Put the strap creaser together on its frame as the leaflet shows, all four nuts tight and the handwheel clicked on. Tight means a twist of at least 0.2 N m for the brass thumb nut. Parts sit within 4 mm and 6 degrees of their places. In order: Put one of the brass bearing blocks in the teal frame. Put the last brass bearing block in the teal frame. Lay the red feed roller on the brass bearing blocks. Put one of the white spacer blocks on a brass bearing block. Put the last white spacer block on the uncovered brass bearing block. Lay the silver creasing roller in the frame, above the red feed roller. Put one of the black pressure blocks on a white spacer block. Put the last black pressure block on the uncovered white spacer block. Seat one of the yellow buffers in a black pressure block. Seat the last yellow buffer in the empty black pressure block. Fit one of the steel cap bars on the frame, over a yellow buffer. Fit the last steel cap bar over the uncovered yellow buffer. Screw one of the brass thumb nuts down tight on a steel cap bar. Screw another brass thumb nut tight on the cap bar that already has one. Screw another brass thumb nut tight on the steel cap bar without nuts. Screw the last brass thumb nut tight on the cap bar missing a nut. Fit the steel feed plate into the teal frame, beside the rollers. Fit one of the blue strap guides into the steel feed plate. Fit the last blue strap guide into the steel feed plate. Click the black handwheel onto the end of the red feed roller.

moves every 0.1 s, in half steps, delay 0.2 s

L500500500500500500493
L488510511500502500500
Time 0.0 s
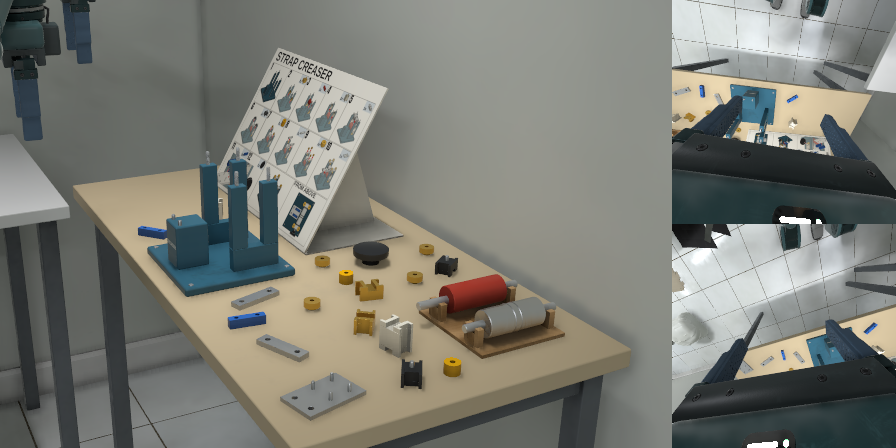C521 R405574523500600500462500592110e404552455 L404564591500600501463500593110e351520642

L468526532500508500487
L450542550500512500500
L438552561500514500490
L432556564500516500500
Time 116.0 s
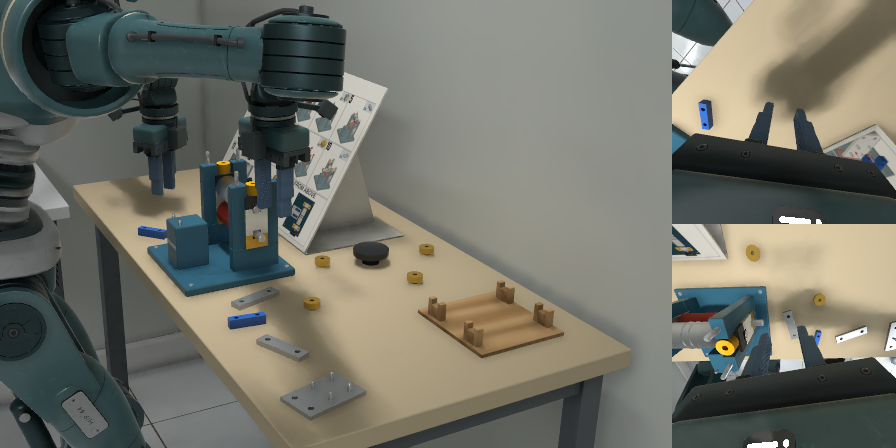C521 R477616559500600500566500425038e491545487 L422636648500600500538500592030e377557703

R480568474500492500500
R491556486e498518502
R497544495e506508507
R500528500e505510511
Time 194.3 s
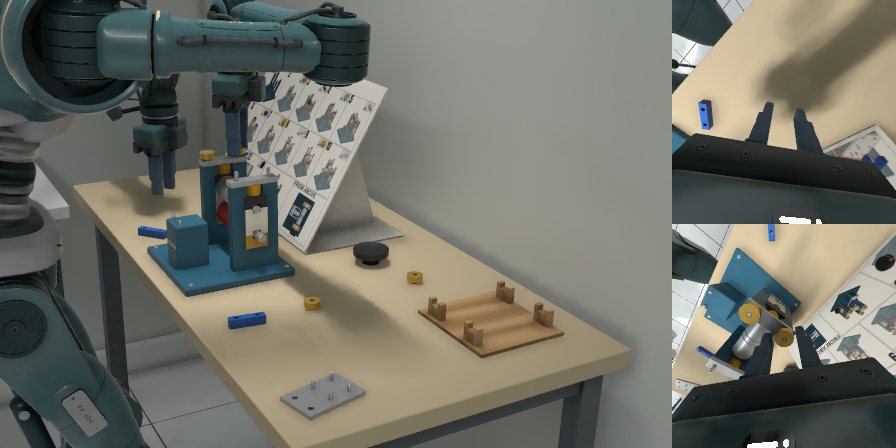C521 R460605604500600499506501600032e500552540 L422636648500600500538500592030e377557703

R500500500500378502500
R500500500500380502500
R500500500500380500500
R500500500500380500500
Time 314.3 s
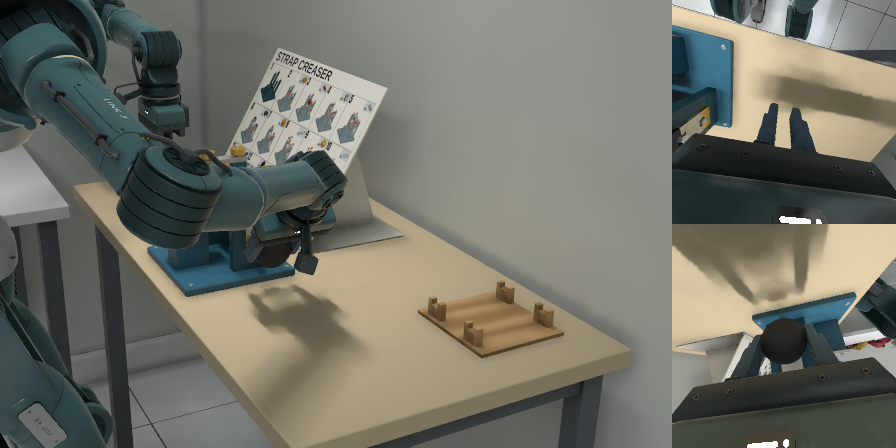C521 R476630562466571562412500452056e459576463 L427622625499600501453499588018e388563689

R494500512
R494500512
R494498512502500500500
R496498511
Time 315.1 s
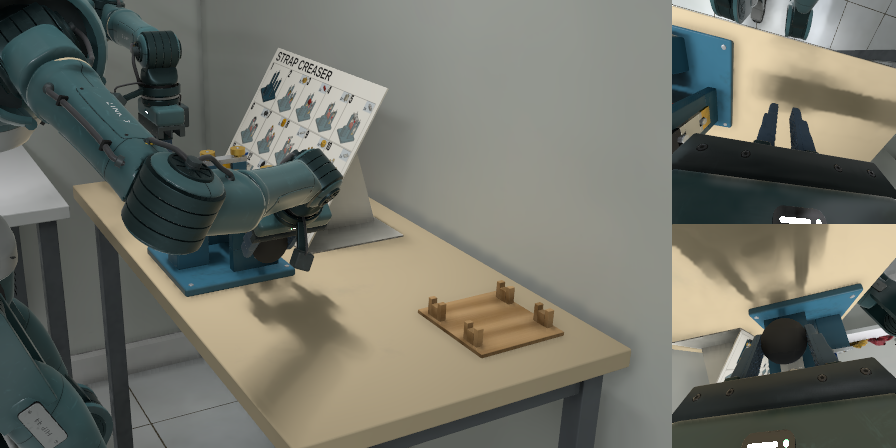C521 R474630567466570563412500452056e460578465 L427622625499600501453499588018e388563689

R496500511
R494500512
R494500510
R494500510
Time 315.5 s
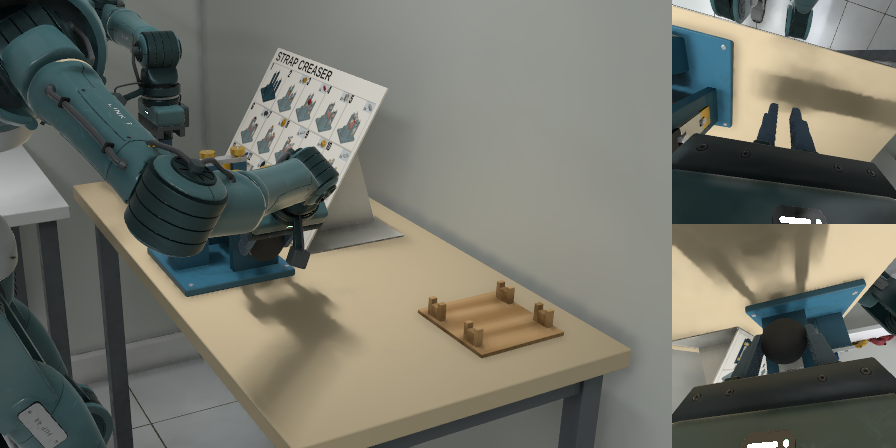C521 R473630569466570563412500452056e460579466 L427622625499600501453499588018e388563689

R494500512
R496500509e505500505
R500500500
hold
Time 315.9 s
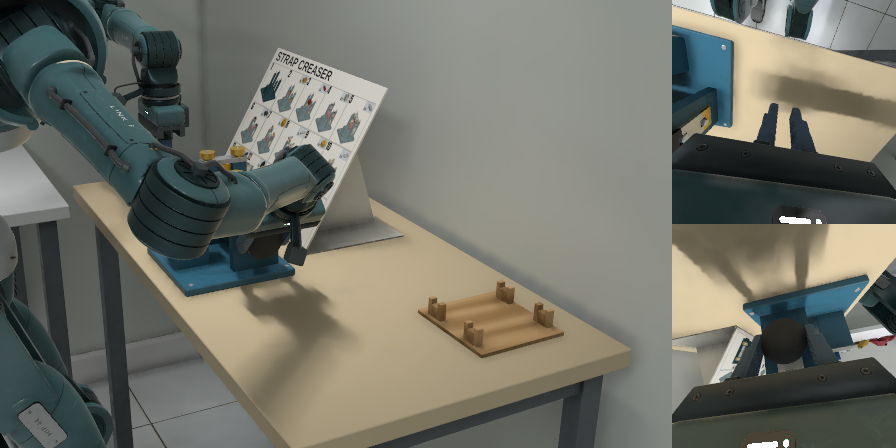C521 R472630570466570563412500452056e460580467 L427622625499600501453499588018e388563689

hold
hold
hold
hold
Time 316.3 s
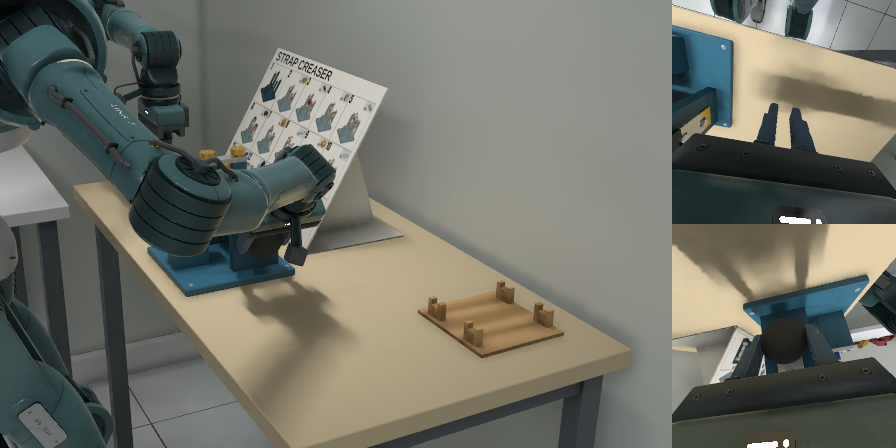C521 R472630570466570563412500452056e461579467 L427622625499600501453499588018e388563689

hold
R502500498
R503500495502500502500
R503498493
R503498495
R502498498
R503498497
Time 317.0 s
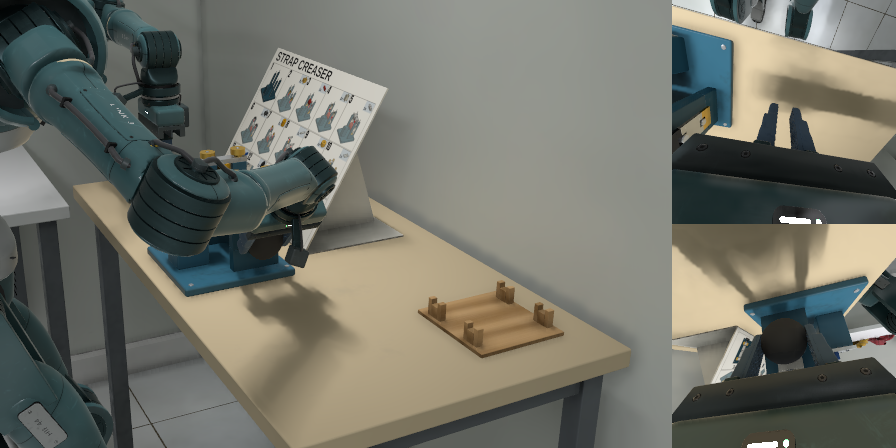C521 R472630569466570563412500452056e460579466 L427622625499600501453499588018e388563689

R503498495
R503498495
R500500500
hold
hold
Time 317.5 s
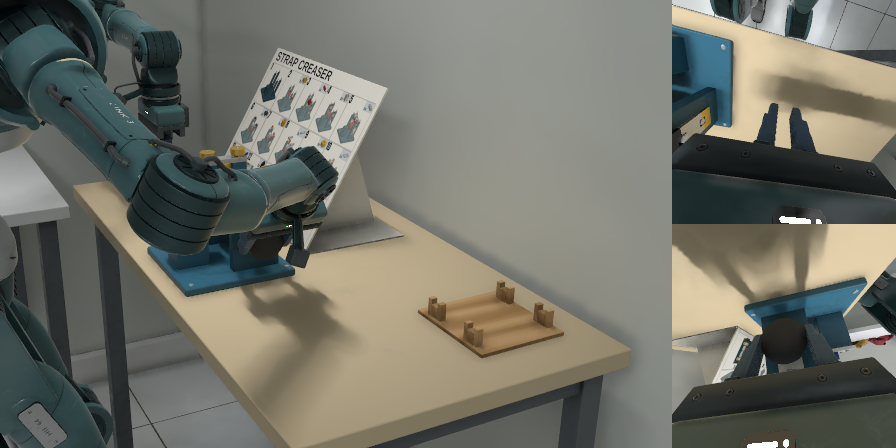C521 R472630569466569563412500452056e460579466 L427622625499600500453499588018e388563689

hold
hold
hold
R500500502
R499500504
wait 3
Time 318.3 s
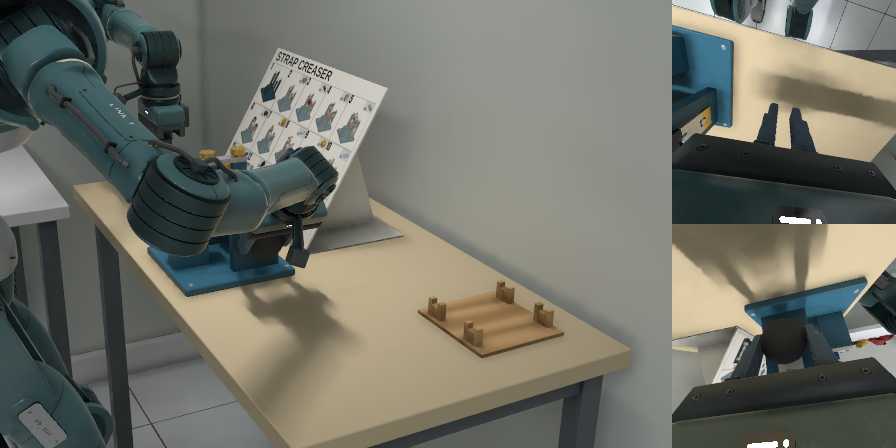C521 R472630569466570563412500452056e461579467 L427622625499600501453499588018e388563689

R498500502500500500515
R498500502500500500512
hold
hold
R503488493
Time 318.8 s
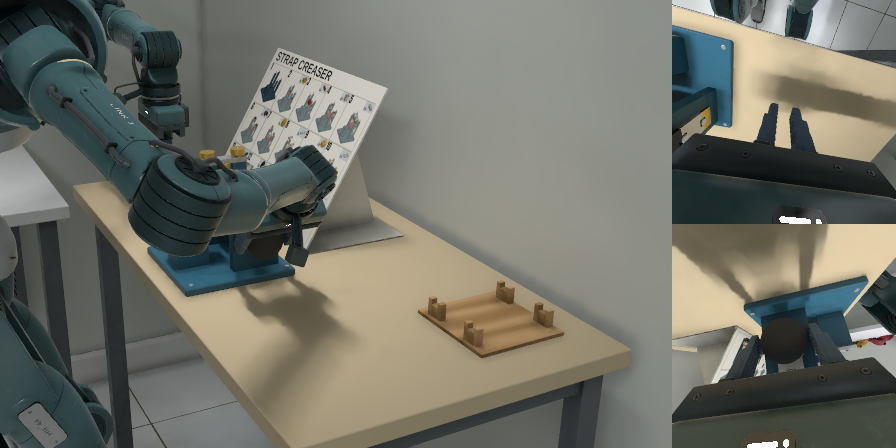C521 R472630570466570563412500452068e461579467 L427622625499600501453499588018e388563689

R509468484
R515446474
R519426465
R522418460
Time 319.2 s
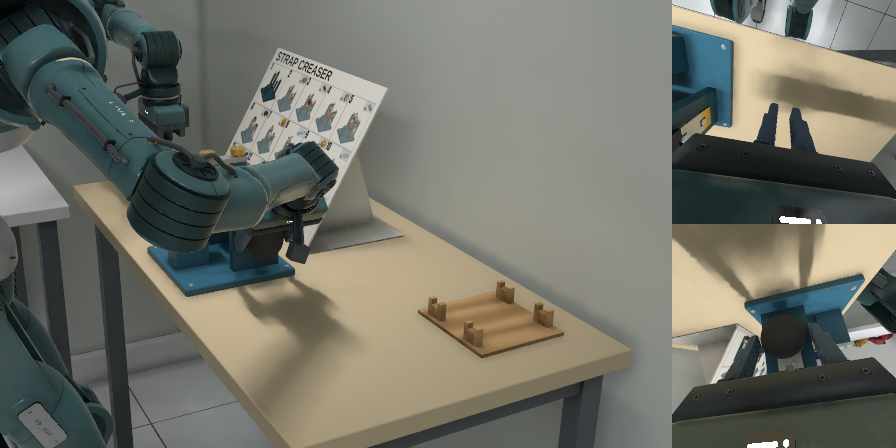C521 R473626567466570563412500452068e460575464 L427622625499600501453499588018e388563689

R523414458
R520422463
R514438470
R508462482
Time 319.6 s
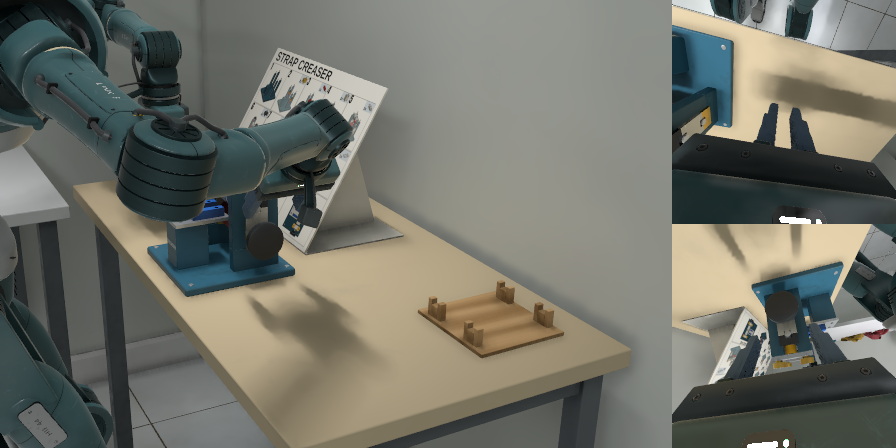C521 R478608559466570563412500452068e458564459 L427622625499600501453499588018e388563689

hold
hold
hold
R500500500
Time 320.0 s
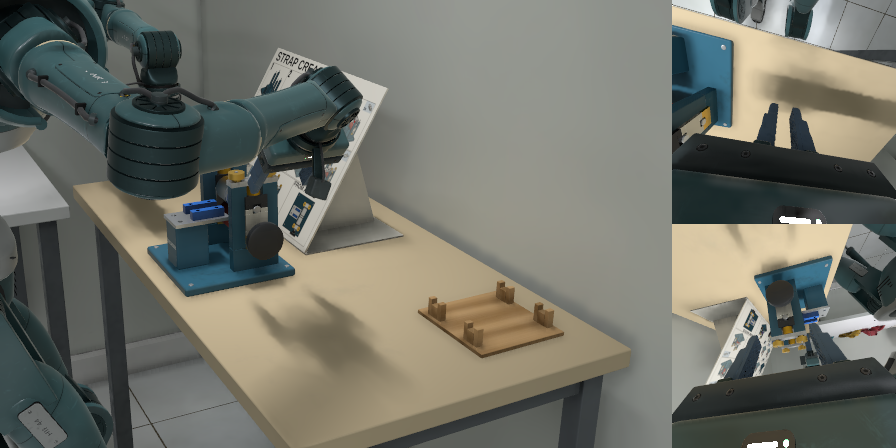C521 R479602556466570563412500452068e457561458 L427622625499600501453499588018e388563689

hold
hold
hold
hold
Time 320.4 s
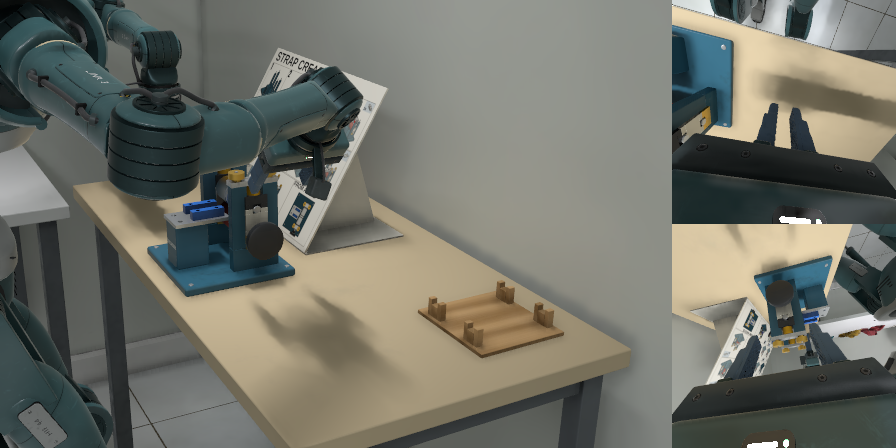C521 R479602556466570563412500452068e457561458 L427622625499600501453499588018e388563689

hold
hold
hold
hold
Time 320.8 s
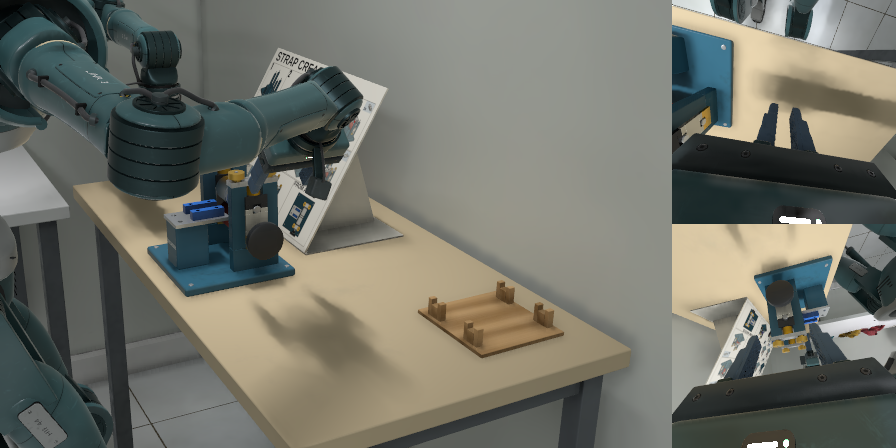C521 R479602556466570563412500452068e457561458 L427622625499600501453499588018e388563689

done
